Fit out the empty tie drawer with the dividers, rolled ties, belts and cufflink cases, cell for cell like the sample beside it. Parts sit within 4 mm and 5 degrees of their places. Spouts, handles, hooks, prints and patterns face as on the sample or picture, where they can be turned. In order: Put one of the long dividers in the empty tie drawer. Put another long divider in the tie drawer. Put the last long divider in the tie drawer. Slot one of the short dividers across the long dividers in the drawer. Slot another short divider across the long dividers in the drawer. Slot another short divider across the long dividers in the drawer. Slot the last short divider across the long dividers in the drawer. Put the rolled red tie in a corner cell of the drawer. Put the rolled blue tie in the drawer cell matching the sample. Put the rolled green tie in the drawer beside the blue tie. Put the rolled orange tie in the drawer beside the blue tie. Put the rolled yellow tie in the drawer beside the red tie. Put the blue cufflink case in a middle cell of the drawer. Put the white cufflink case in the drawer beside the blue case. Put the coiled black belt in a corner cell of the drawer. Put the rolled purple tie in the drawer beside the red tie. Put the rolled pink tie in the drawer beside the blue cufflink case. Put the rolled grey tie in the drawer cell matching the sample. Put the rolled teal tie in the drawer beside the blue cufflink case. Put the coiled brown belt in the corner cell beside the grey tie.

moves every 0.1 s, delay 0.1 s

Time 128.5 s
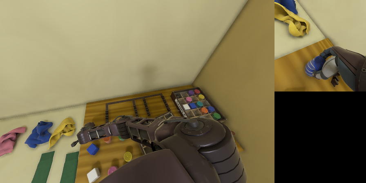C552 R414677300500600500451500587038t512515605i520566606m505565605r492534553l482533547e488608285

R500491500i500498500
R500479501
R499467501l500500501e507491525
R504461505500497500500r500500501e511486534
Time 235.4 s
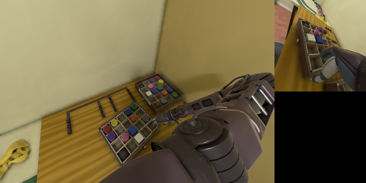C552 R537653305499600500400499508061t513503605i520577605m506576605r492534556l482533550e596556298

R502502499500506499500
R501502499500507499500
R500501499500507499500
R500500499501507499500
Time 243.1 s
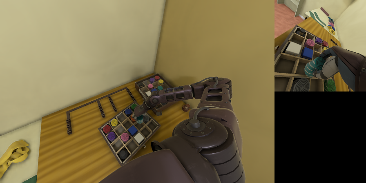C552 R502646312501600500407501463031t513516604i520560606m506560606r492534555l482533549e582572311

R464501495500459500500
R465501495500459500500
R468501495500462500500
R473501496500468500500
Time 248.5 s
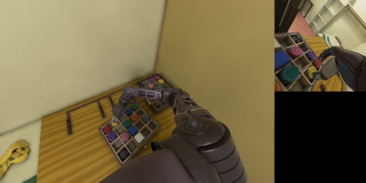C552 R470639310484599496439487422042t513512605i520566605m505567605r492534555l482533550e552596315

R504500521495529505500e517523470
R512503525494531504500e519522468
R522505529494533502500e521520465
R533509532494535501500e523517461
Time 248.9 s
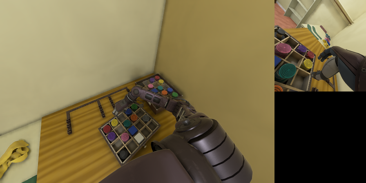C552 R473639319476597496415477453042t513512605i520566605m505567605r492534555l482533550e558606304

R545511534494537499500e525513459
R556514533494537497500e526510458
R567515531495538496500e526506457
R577515528496538494500e527502456
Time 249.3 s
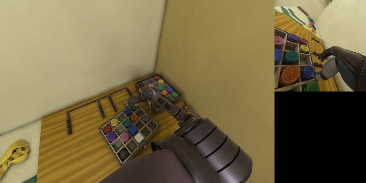C552 R491643332476597499403476501042t513512605i520566605m505567605r492534555l482533550e567612288

R584513522497537493500e527497457
R589511516497535491500e526493459
R593507510498534490500e525489460
R594503505499532489500e524487462
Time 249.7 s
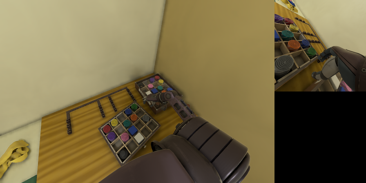C552 R525648340486599504413486548042t513512605i520566605m505567605r492534555l482533550e577612271

R591498500501530489500
R585493496501527489500
R576489493502523489500
R567487492502520489500
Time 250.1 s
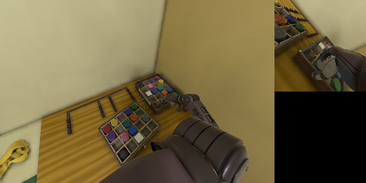C552 R560646340501600507437496578042t513512605i520566605m505567605r492534555l482533550e585607256

R557486491502517490500e513484480
R545487492502513492500e511485485
R533490494501509494500e509488489
R521493496501506496500e505492493
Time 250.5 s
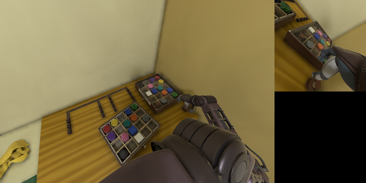C552 R583641337514599508455499589042t513512605i520566605m505567605r492534555l482533550e590601248

R510497498e503495497
R503499499500502499500e502497499
hold
hold
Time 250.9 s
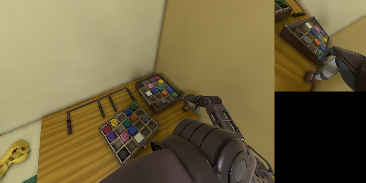C552 R587639336517598508460500591042t513512605i520566605m505567605r492534555l482533550e591599246

R498501501
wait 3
R498501501
hold
hold
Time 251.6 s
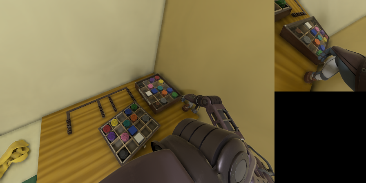C552 R587639336517598507460500591042t513512605i520566605m505567605r492534555l482533550e591599246

hold
R502504502
R506507504
R509510507
R511511508
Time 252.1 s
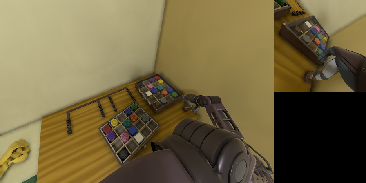C552 R589641338517598508460500591042t513512605i520566605m505567605r492534555l482533550e591599247

R512512508500499499500
R512512508
R513512508
R513511508
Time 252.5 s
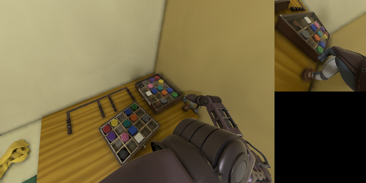C552 R594645341518598508459500591042t513512605i520566605m505567605r492534555l482533550e591599250

R513511508
R512512508
R512512508
R512511508
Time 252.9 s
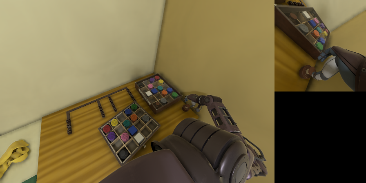C552 R599650344517598507459500591042t513512605i520566605m505567605r492534555l482533550e592599254

R511510507
R509509505
R505505504
hold
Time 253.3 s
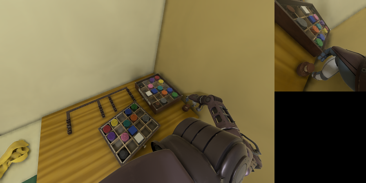C552 R604653346517598508459500591042t513512605i520566605m505567605r492534555l482533550e591599259

R499501500
hold
hold
hold
R499506500
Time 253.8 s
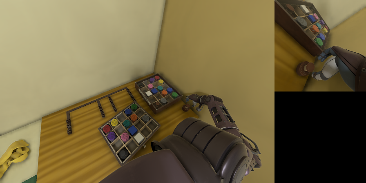C552 R604653346518598508459500591042t513512605i520566605m505567605r492534555l482533550e591600259

R498513500501500500500
R498520500
R498522500t500506500i500494500m500495500
R499519500t500502500i500499500m500499500
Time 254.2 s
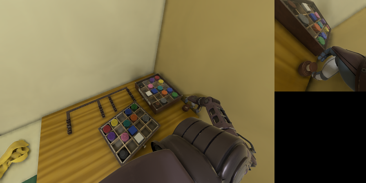C552 R604659346517598508459499591042t513512605i520566605m505567605r492534555l482533550e590601260

R499514500t500508499i500497500m500497500r500500499
R499508500t500504500i500495500m500496500r500500501
Rt500504500i500495500
Rt500503500i500495500m500496500
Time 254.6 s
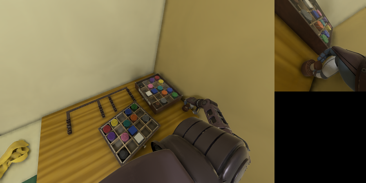C552 R604663346517598509459499591030t513518604i520560605m505562605r492534555l482533550e588603261

Rt500504500i500496500m500496500
Rt500502500i500499500m500499500r500500499
Rt500508498i500496499m500497499r500500498l500500499
Rt501515496i499493498m500494498r500500497l500500498
Rt501517495i499492497m500493497l501500498
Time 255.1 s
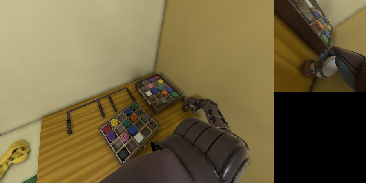C552 R604663346517598509459499591025t513521604i520558605m505559605r492534555l482533549e588603261

Rt502517495i499490497m500491497r500500497l501500498
R500500499i499490498l501500498
Rr500500498
Rr500500498l500500498
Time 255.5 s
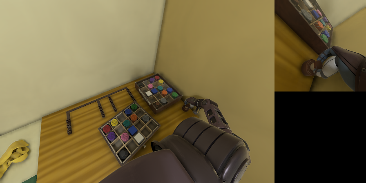C552 R604663346517598508459499591024t513521604i520557605m505558605r492533552l483533546e588603261

hold
Rr500500498l500500498
hold
R498497500
R497491500r500501499l500501499
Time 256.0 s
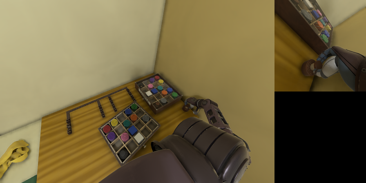C552 R604663346517598509459499591024t513521604i520557605m505558605r492533549l482533544e588603261

R496481499500503500500
R493473497500508500500
R489468495500515500500
R485467493500523501500m500493498r499501499l500501499
